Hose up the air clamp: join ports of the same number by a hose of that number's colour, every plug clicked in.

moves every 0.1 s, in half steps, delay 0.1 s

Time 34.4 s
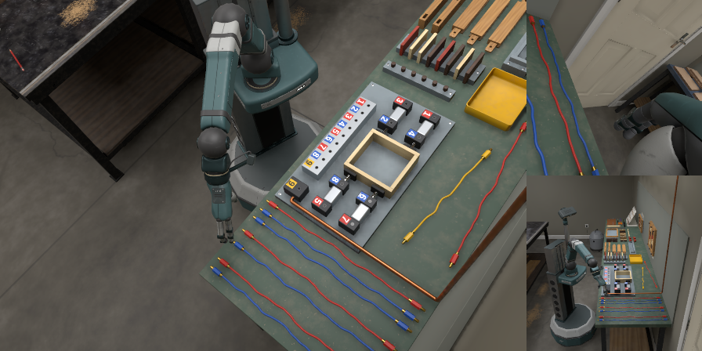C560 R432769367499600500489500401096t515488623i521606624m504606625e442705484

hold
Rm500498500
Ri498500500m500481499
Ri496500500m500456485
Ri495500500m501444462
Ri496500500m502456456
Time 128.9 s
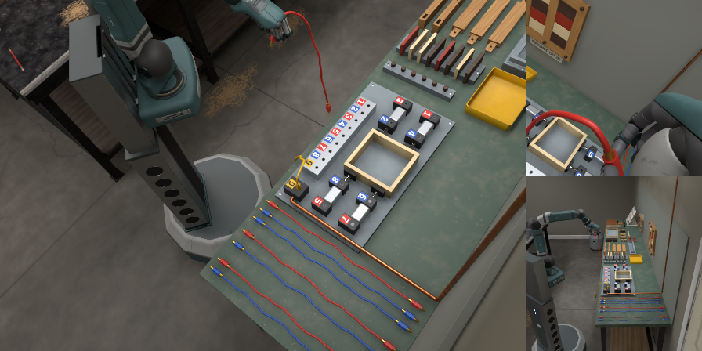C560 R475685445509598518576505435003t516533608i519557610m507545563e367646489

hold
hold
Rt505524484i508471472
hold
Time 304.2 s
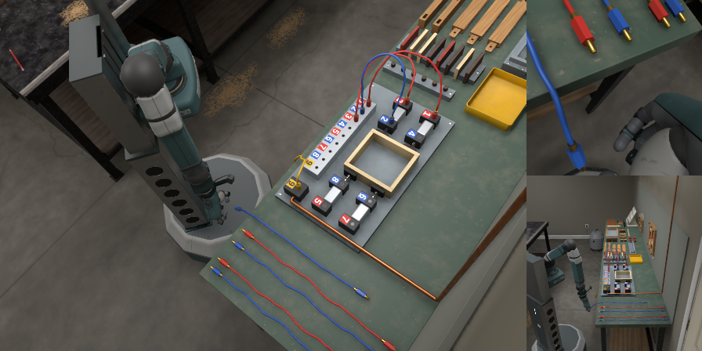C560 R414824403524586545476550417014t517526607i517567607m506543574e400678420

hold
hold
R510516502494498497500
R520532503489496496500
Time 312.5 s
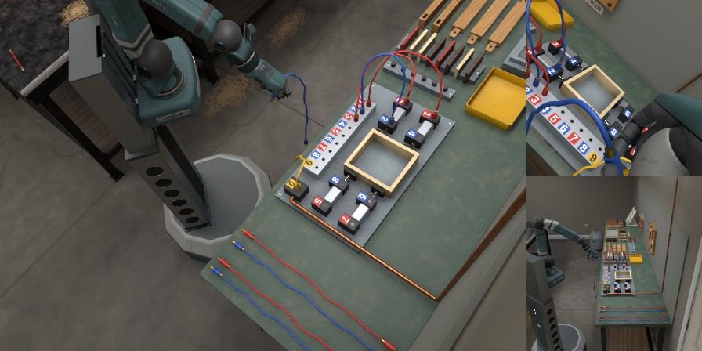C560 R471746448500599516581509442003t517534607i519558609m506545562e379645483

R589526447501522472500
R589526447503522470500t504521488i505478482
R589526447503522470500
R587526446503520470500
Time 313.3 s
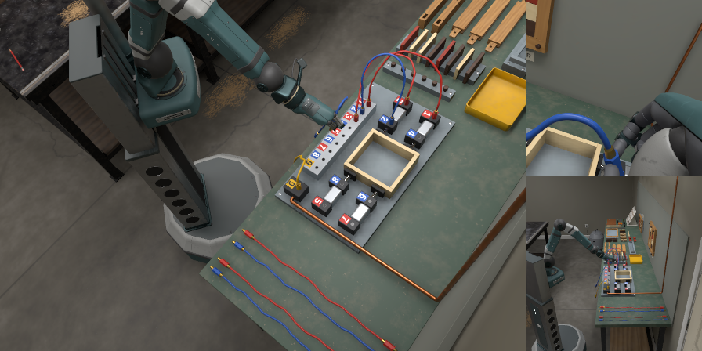C560 R512758428543589516561485422003t517533607i519558609m506545562e415656466

R592538496507504481500
R592540508507502485500
R591540516506500487500
R588540522508498491500
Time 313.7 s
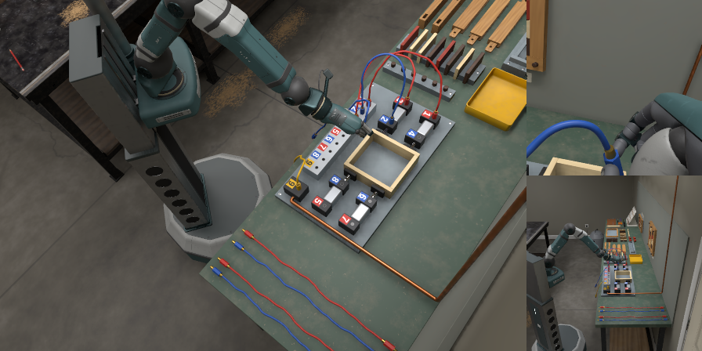C560 R532766428553582520557482420003t517533607i519558609m506545562e431668462

R585540525507498493500
R586540529508496491500
R586540529508496491500
R584540529507498493500
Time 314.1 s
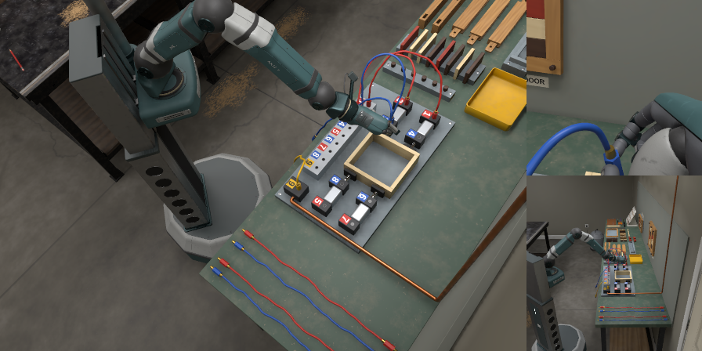C560 R551775435557578526558484421003t517533607i519558609m506545562e444681462

R582540529507498493500
R579540526507498493500
R565542522509500494500
R546544514511504494500
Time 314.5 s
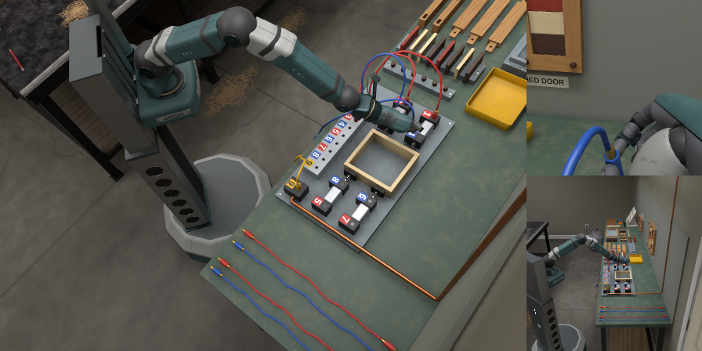C560 R568784441560574531559486421003t517533607i519557609m506545562e453697464

R527542507513506496500
R510540502511506496500
R502536498511506496500
R500532498511506498500
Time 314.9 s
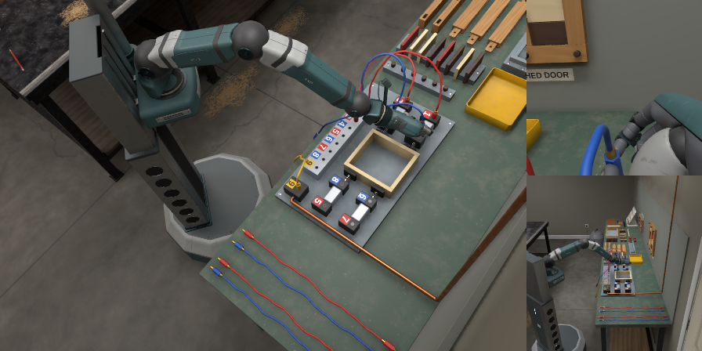C560 R574792443563570535556490418003t517533607i519558609m506545562e456705464

R500524498507504497500
R498510498502502498500
hold
hold
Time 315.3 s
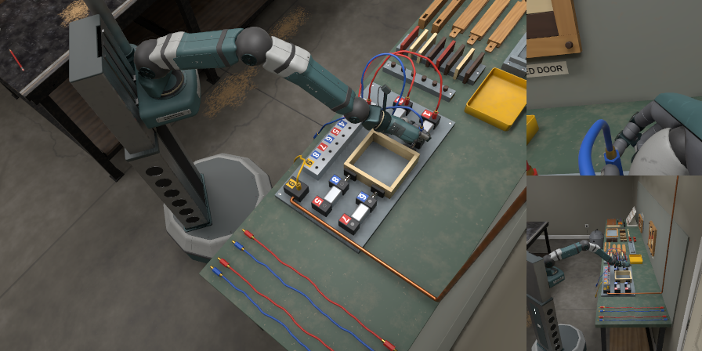C560 R574797443565567536554494416003t517533607i519558609m506545562e457709463

hold
R500504500508504501500
R500506500516508501500
R500506498
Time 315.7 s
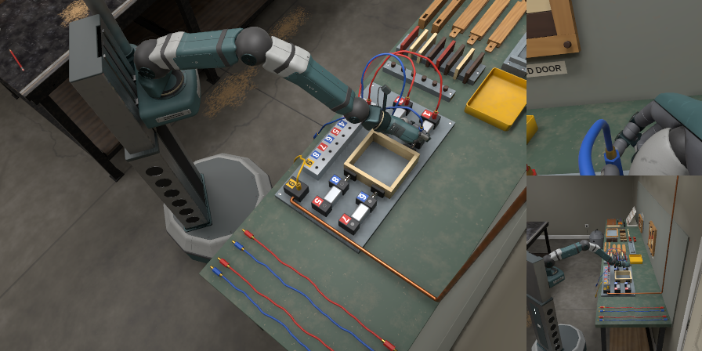C560 R574797443565566537552496415003t517533607i519558609m506545562e457709463

R500504498504502501500
R500506500
R500510500
R500512500
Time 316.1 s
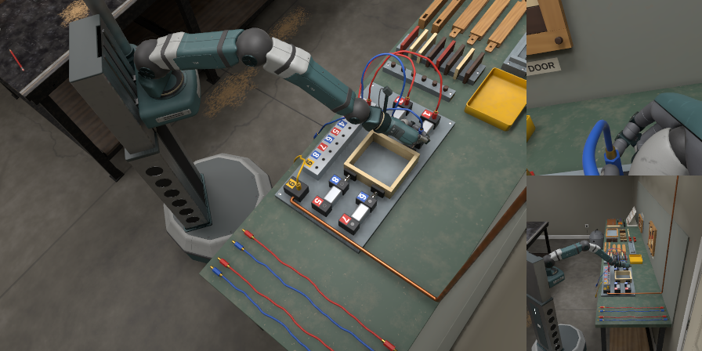C560 R574799443566564539550501413003t517533607i519558609m506545562e458711463

R500512500
R500516500
R500520500
R498520502
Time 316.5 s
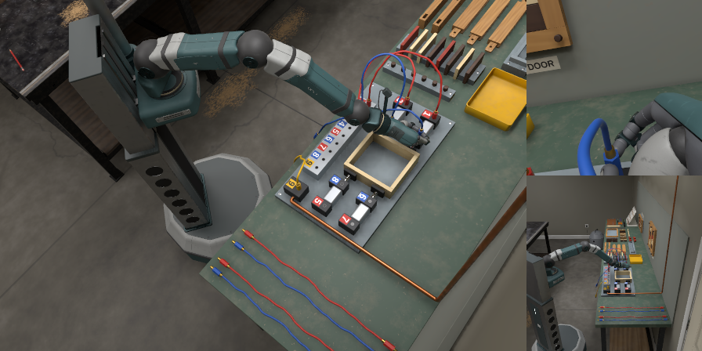C560 R574800443567564538550500413003t518533607i519557608m506545562e458712463

hold
hold
R500506500500500500500t502517492i503483488
R502500498t501506498i501493497
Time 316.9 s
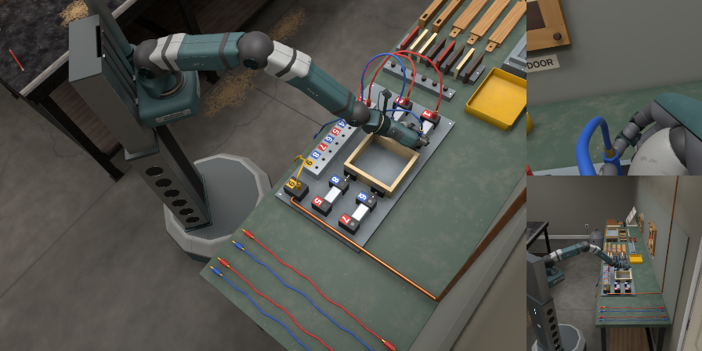C560 R574801443567564538550500413003t518533607i519557608m506545562e458713463

R502490500t500499500i500501500
R500480502t500497500i499503500
R499476504t500494501i499505499
R498480502
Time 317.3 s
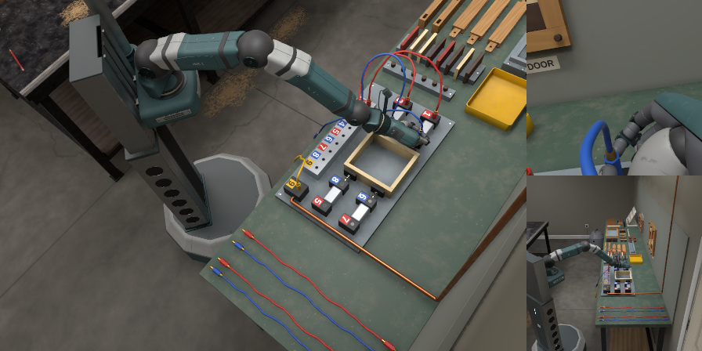C560 R574799443567564538550500413006t518531607i518559608m506545562e457710463

Rt500499500i500505500m500499502
Rt500502499i500503500m500499506
R500500502
Rm500500506
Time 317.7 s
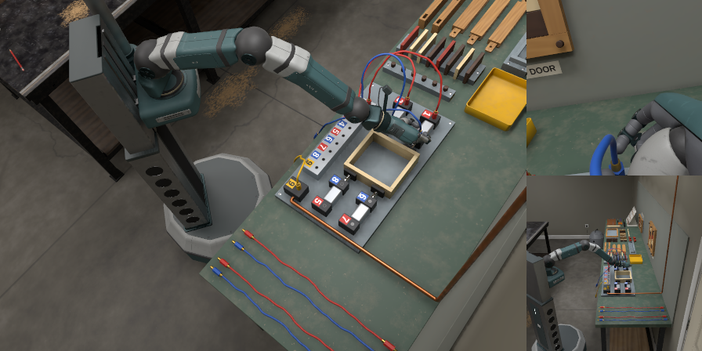C560 R574797443567564538550500413011t518528607i518564608m506544564e457709463

Rt499506499i500495500m500500507
R498500500
R496500499i500495500
R496498499t500502500i500495500
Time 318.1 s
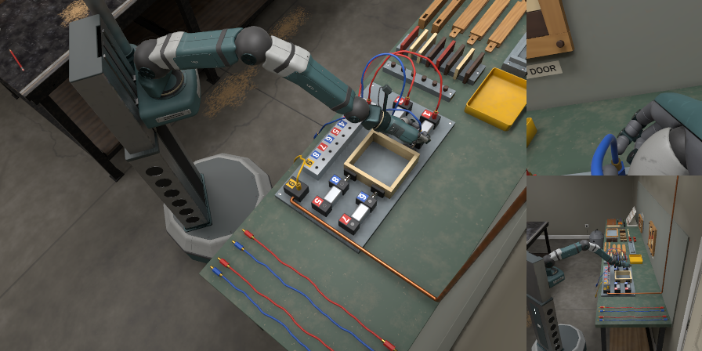C560 R573797443567564538550500413003t517534606i518560608m506544573e457708463

Ri500495500
Rt500501500i500495500
Rt500499500i500499500
Rt501505497i501493496m500500499
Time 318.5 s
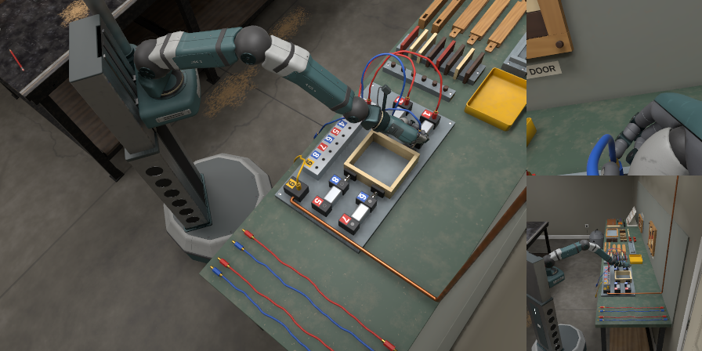C560 R573797443567564538550500413000t517535606i518556608m506544574e457708463

R500502502t502512493i503488492m500500497
R502506502t502517490i503484489
R503510505m500500497
R505518505m500500497
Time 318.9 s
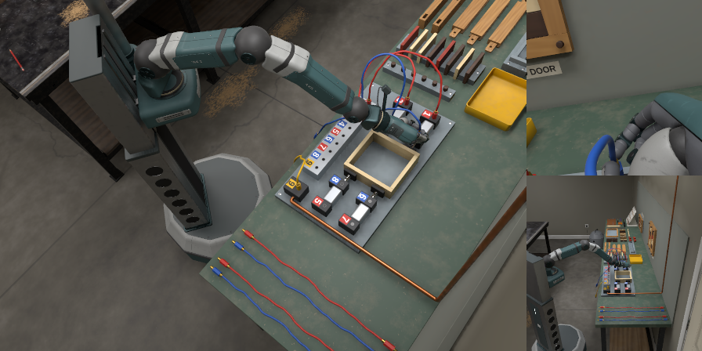C560 R573797443567564538550500413000t518535606i519556608m506544572e457708463

R503526505i503484490m500500497
R499532504t502515493m500500497
R497536504m500500497
R497536504
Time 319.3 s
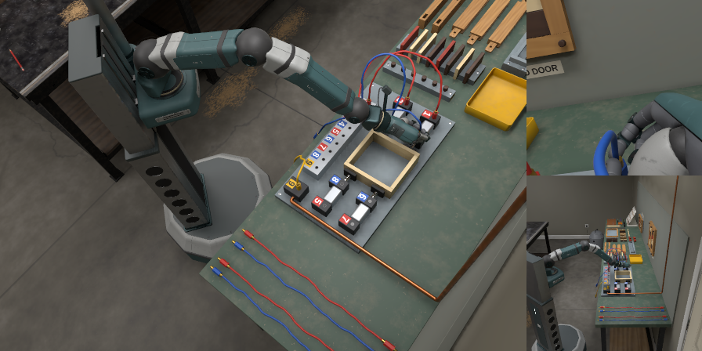C560 R574798444567563539550499414000t518537604i519554606m506544568e458711464

R495536503501500504500t502514494m500500497
hold
hold
R497538504m500501498
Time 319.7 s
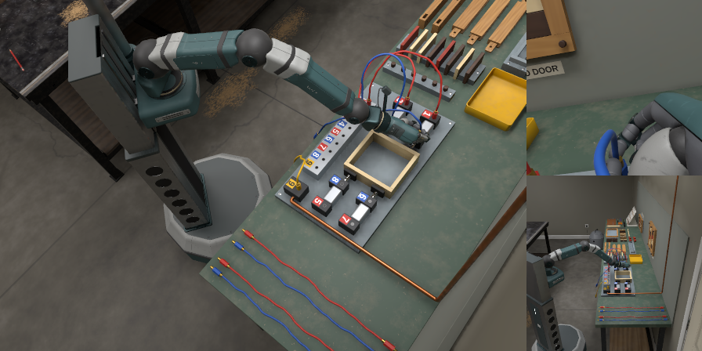C560 R574798444568563538550498414000t518537603i519554606m506544565e458711464

R497542506
hold
hold
hold
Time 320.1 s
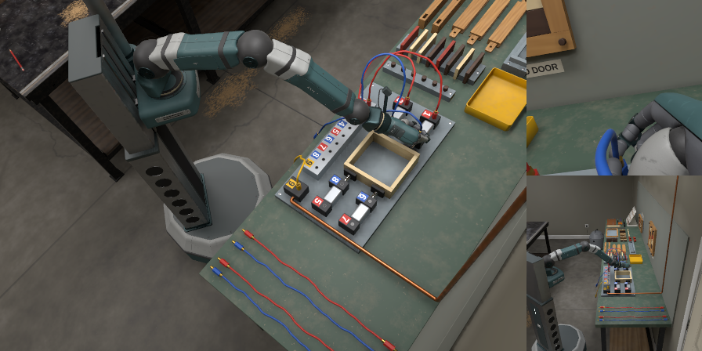C560 R574799444567563538551499414000t518538603i519554606m506545563e458712464

R498518502502500502500t501512495i502488494m500500501
R496502497500500500500t500503500i500498498m500499505
R483492491500502498500t499493504i498509501m500499509
R464484484502504500500t499490502i498513501m500501508
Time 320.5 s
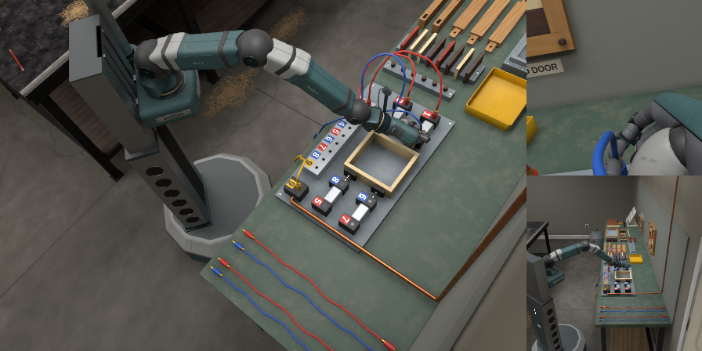C560 R574799443567563538550498414000t518537605i519556607m506544566e458711463

R439472491505504509500t499488502i498513500m500498505
R422460506507504516500t500493501i499507501m500499503
R413456519508502522500t500497500m500499503
R410456529510502526500i500499500
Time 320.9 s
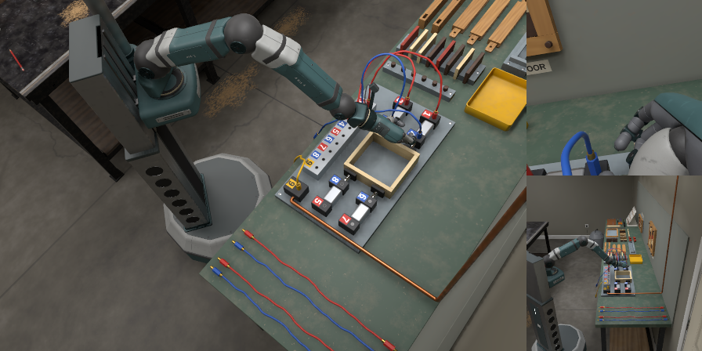C560 R557791443562568539547507412015t517526607i517568608m506543573e450692464

R407456532512502526500
R407456532511502528500
R409456533509500528500
R409456533509500528500
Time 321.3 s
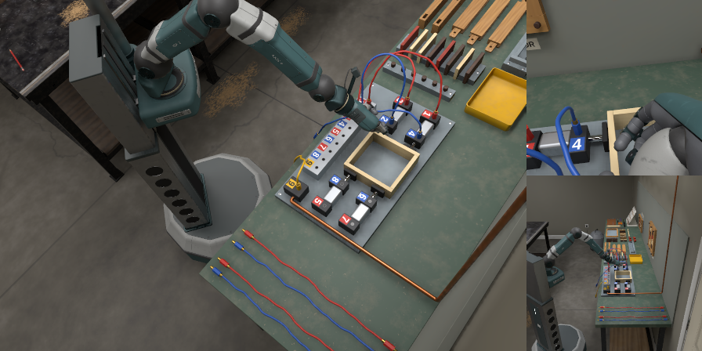C560 R536781450549575544543523413015t517526606i517568608m506543575e438673467

R407460534511502528500
R406466536509502528500
R404478538508500524500
R404494540508500522500
